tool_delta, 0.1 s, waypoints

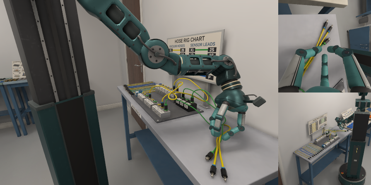R 250 285 409, -47 79 -39, -86 -30 42, 18, tips 0 -18 153, 15 9 152, -15 9 153. Base. Camera 1230, -2 30 95, 100 6 0

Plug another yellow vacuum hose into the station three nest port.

R505500501501483519501t500500500i501501501m499500500 B500500500
